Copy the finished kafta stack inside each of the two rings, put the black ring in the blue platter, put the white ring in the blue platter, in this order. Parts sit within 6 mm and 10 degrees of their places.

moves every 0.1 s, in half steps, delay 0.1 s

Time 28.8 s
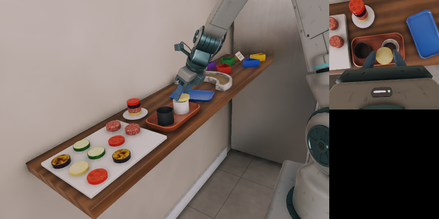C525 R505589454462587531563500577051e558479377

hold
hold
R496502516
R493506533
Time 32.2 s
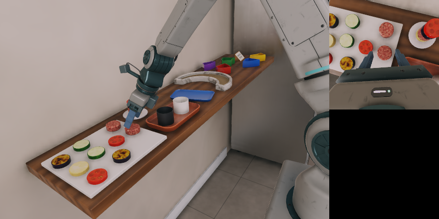C525 R462595426452587515529500596064e541483378

hold
hold
R493506504
R485516506
R487526506
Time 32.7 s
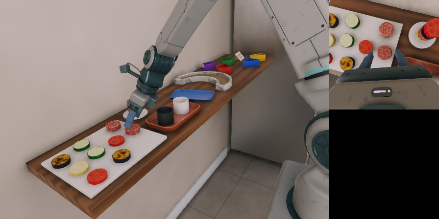C525 R462595426452587515530500596064e541484379

R492528502
R498526501
R500522500
R500514500
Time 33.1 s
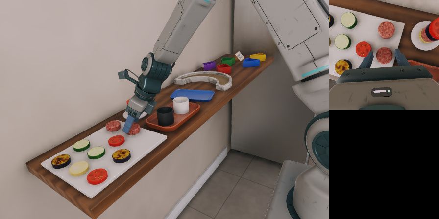C525 R460601427452587515530500596064e538487382

hold
R500500500
R500500500500500500485
hold
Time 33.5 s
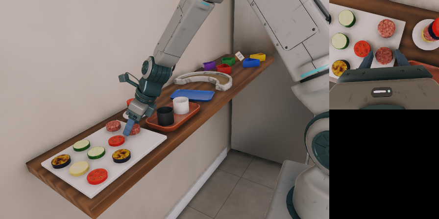C525 R460602427452587515530500596064e538488383

hold
hold
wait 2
R500480500
R502460501
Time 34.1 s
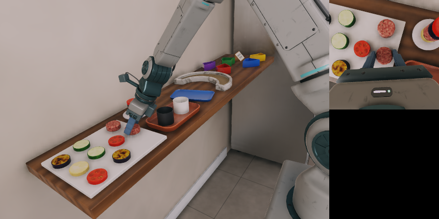C525 R460602427452587515530500596050e538488383

R510440505e521472471
R517434510e527472469
R526438518500506500500e527474469
R533450522500512500500
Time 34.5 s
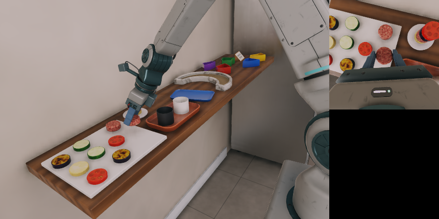C525 R462592428452587515530500596050e541483378

R543464527500516500500
R554474534500518500500
R564484542500520500500
R574494547500522500500
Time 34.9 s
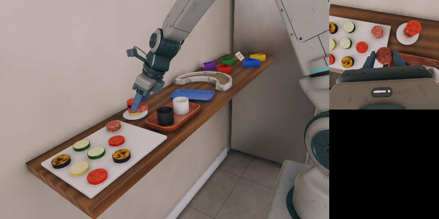C525 R470584433454586520539500592050e546479373

R582506553500522500500
R589514557499522498500
R595520562499522498500
R594518560500520500500
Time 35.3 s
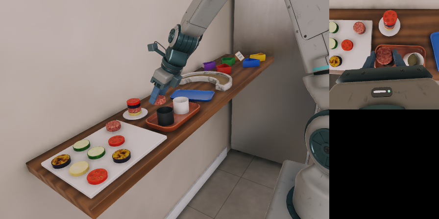C525 R486585443457587526552500585050e551478373

R579516550500518500500
R558510535500514500500e525504516
R528506517
hold
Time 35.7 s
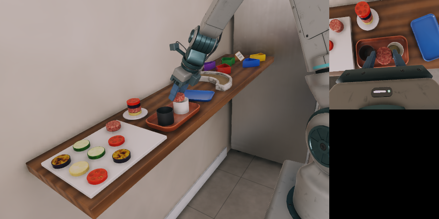C525 R502588453461587531563500578050e557479377

R500500500
hold
hold
R501502518
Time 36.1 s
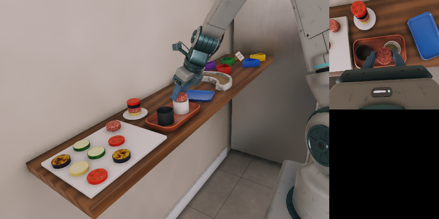C525 R503588454461587531563500577050e558479377

R502506537
R502512543
R502514535
R499516519
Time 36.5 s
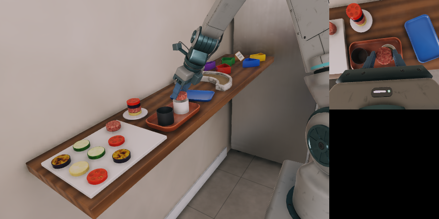C525 R504589460462587531563500577050e557481381

R500520508
R501516502
R500508500500502500510
hold
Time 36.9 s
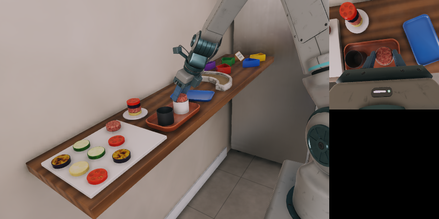C525 R504593462461587531563500577050e557484385

R499500498
hold
hold
hold
R496484493500498500508
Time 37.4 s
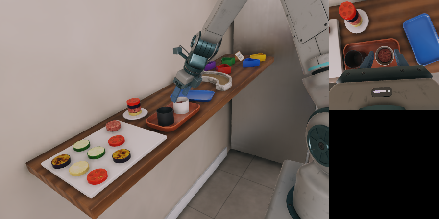C525 R504593462462587532564500577060e557484385

R489472482500496500500
R473470458500490500500
R461484436500486500500
R448496415500482500500
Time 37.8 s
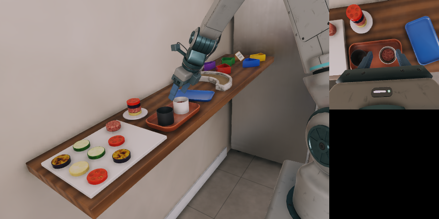C525 R501589458461587530561500579068e556481381

R441504405500480500500
R436508400500478500500
R438510399499476498500
R438508399499474498500
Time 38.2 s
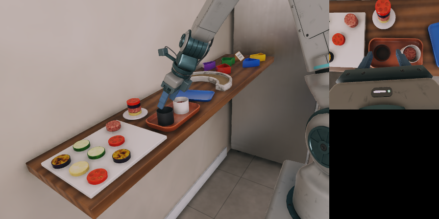C525 R490589441457587525550500586068e554478375

R438506399500472500500e491494484
R438508399500472500500e490498488
R440508399500474500500
R437508397500474500500
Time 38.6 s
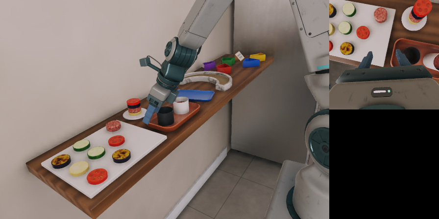C525 R477591420454587517533500594068e551476371

R438508399498476501500
R441508405498476499500
R446508414499480498500
R458512435500482500500
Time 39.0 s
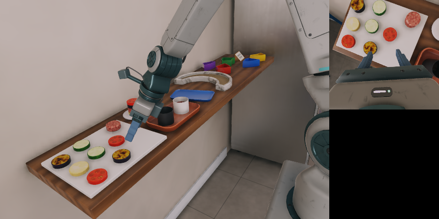C525 R465592401452587508517500599068e546476367

R475516457500486500500
R491514482498490501500
hold
hold
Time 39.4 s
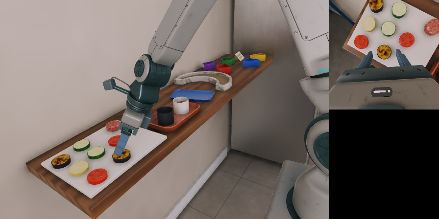C525 R459595391452588503507500600068e541477367

hold
hold
R490510503
R485520504
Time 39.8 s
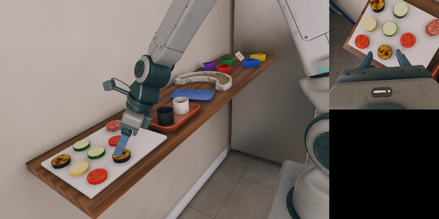C525 R459595391451587503506500600068e542478368

R485530504
R492532502
R496526501
R498522501
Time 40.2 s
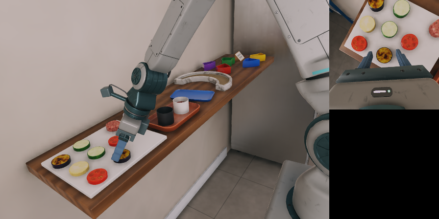C525 R456600391452587503506500600068e538481372

hold
hold
hold
R500500500500500500482
